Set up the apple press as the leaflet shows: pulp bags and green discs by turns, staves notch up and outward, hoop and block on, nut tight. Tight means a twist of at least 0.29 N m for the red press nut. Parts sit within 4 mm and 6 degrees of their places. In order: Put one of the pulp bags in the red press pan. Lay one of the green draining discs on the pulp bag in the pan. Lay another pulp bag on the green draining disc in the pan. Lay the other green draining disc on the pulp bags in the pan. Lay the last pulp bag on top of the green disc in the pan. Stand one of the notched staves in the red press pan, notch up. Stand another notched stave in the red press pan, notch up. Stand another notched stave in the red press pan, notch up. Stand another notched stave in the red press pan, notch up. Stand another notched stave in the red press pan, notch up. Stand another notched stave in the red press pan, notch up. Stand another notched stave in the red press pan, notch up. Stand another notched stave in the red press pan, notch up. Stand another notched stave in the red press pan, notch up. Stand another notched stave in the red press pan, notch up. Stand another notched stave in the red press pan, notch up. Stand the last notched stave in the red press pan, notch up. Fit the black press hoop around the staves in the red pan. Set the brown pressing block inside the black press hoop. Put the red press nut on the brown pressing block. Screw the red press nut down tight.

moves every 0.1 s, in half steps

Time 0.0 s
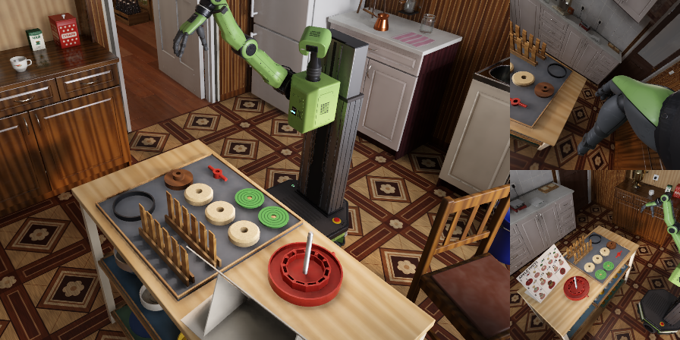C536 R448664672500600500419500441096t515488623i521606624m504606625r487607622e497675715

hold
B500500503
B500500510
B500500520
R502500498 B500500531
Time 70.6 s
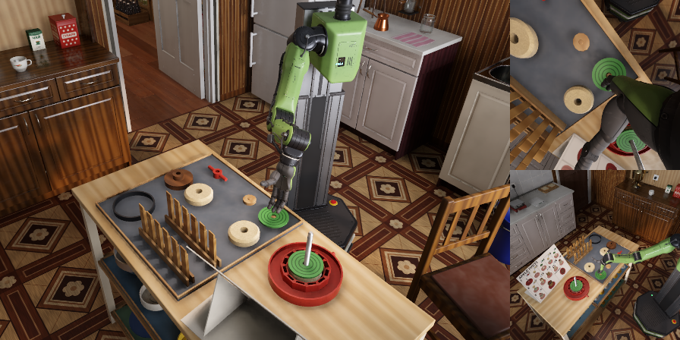C536 R518732532445542428522591536096t515464606i522629607m504631608r488631604e534712622

hold
hold
hold
R500494502500502500500t500500501m500499501r500499501
R498478500495508497500t500507507i500491508m500490508r500491508
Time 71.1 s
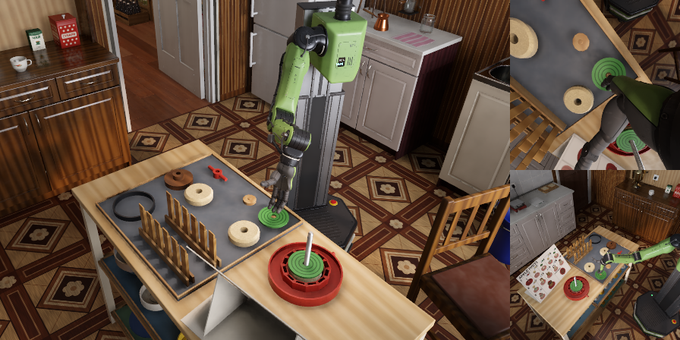C536 R518731532444542428523591535096t515464607i522629607m504630609r488630605e534712622

R494460501492518493500t500512510i500489510m500488510r500488510
R490468502490526490500t500512509i500488510m500488510r500489509
R487486505487532488500t500509506i500493505m500495504r500495504
R487502505485534489500i500494503m500495503r500495503
R487508505485534487500i500497501m500499500
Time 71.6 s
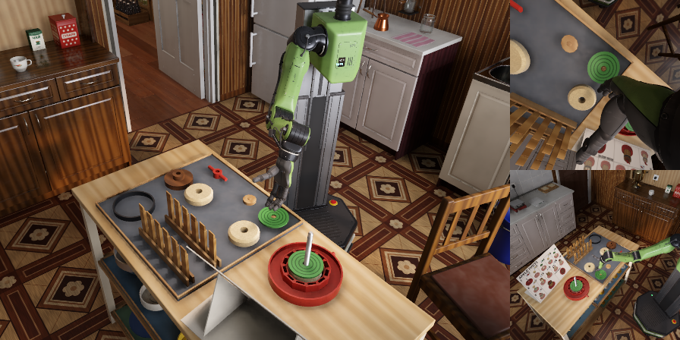C536 R515726533432540439536591520096t515478618i521616619m504617619r488618615e533710620

R489510504485534487500t500498498i499494502m500496501
R489510504485534487500t500493496i500500501m500499501r500499501
R491512504485534487500t500499500i500501500m500499501
R491512504483532487500t500507503i500499500m500499500
R493512504483532487500t500518506i500492502m500495500
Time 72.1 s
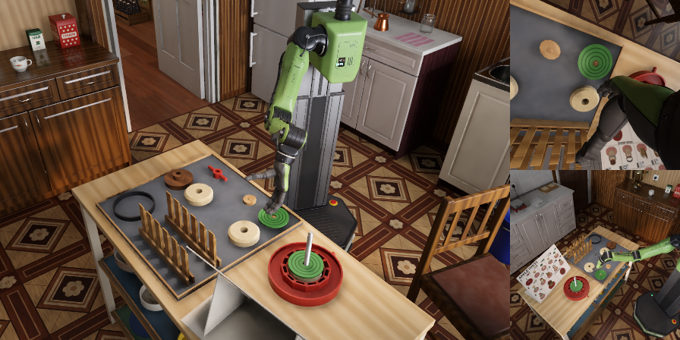C536 R511730535420542457550586491096t515480619i521612620m504614621r488615617e531710621

R493510504485532487500t500502500i500501499m499500500
R493510504485532487500t500501501i500499501m500500501
R493512504485534485500t500492497i500505498m500503500
R493514504485534485500t500501500i500501500m501500500
R495512503485532485500t500497499i500503499m500501500
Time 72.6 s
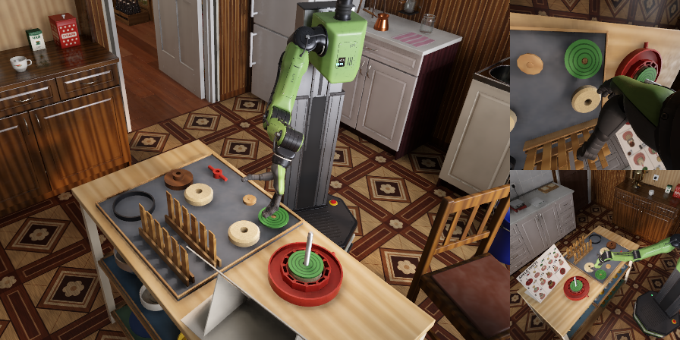C536 R509733536416548476554576463096t515482619i521613620m504614621r488615617e530710621

R495512503483532487500
R496512503483532485500
R496512501485532485500
R496512501485532485500
R496510499483532485500
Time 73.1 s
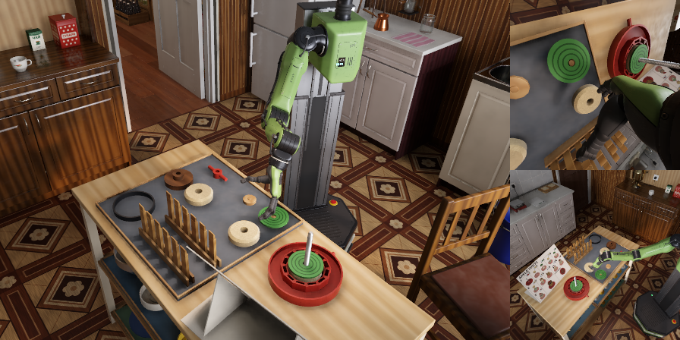C536 R508736538418556492549563440096t515480619i521614620m504614621r488615617e529710622

R496512501483530485500
R498512500483530485500
R498512498483532485500
R498512498485532485500
R498512498485532485500
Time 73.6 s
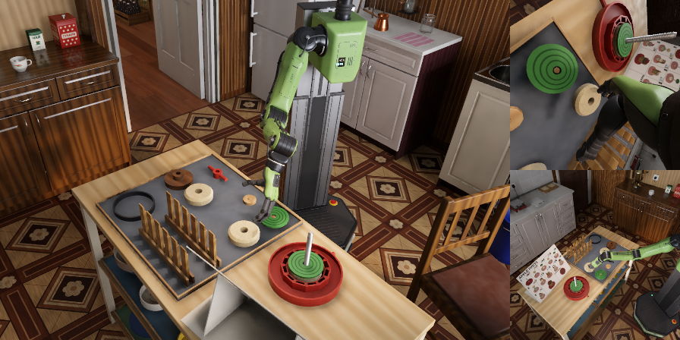C536 R507740538427568506535545418096t515480619i521614620m504614621r488615617e527711623

R497510496483530485500
R497510496482530483500
R497510496482532483500
R499510496482532483500
R499510496482530483500
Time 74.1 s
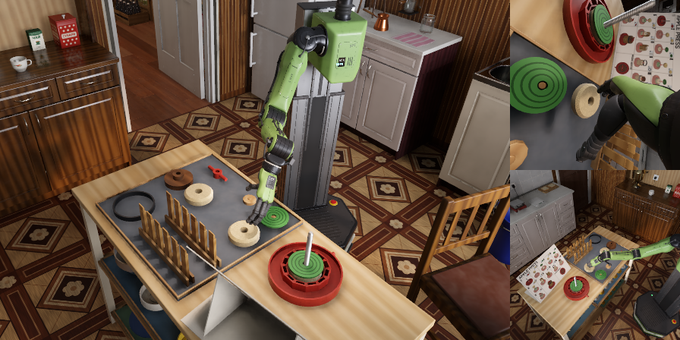C536 R507743537439578513516529406096t515480619i521614620m504614621r488615617e526711624

R499510494482530483500
R497510495482530483500
R496508493482530483500
R496508493482530483500
R496506493482530483500
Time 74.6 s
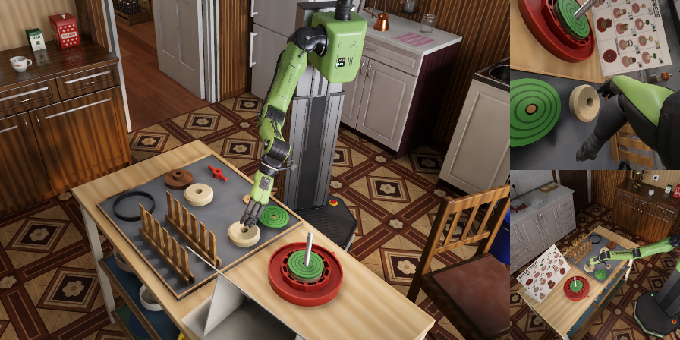C536 R507746536456589514492512401096t515480619i521614620m504614621r488615617e525711625

R496506493482530483500
R496506493482530483500
R496508493482530483500
R496508493480528484500
R494506493480530484500
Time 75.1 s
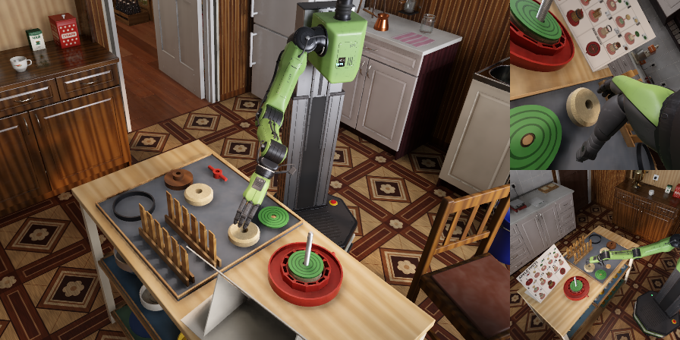C536 R507748533476597507465498406096t515480619i521614620m504614621r488615617e523711626

R494504491482530481500
R494502489482530481500
R496502489482528481500
R494504491480528482500
R492504491480528482500
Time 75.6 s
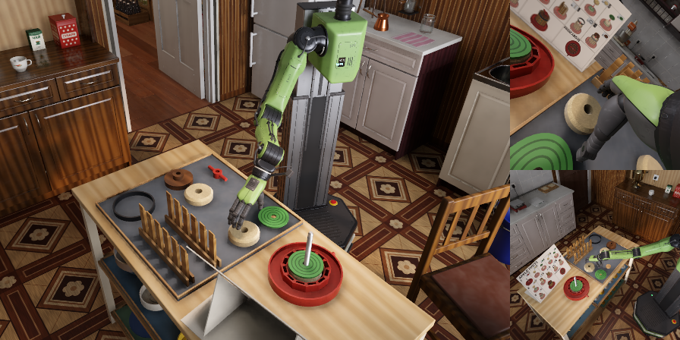C536 R506749530491600496442492419096t515480619i521614620m504614621r488615617e522711626

R490502492482528481500
R490500492482528481500
R492500491482528481500
R492500491480528482500
R490500492480528482500
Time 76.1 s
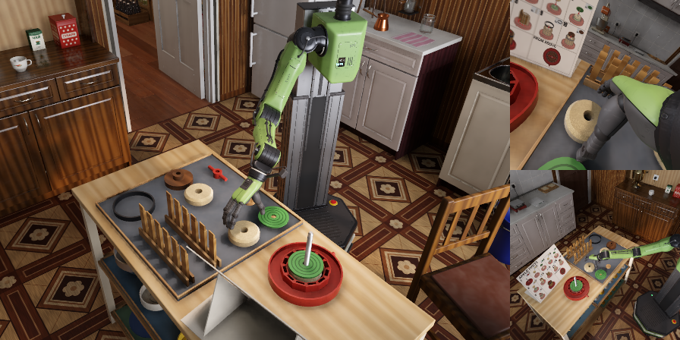C536 R504749527507597478420492440096t515480619i521614620m504614621r488615617e521711627

R488500492482528481500
R490500492484524483500
R492500493485520487500
R495500497490514490500
R496498499495508495500
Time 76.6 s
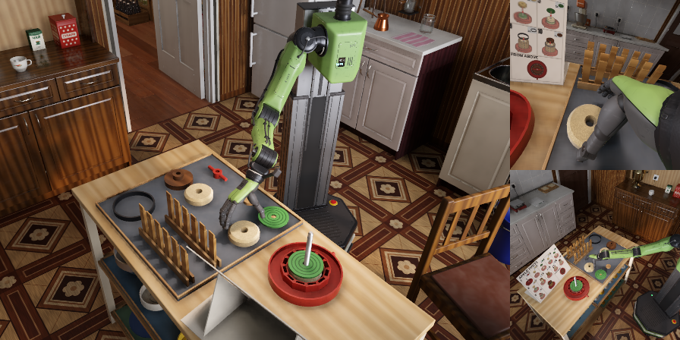C536 R502750525514592464410496456096t515480619i521614620m504614621r488615617e519711628

R498498498498504498500
hold
hold
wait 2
R502516500500496500500
R504532497500494500500
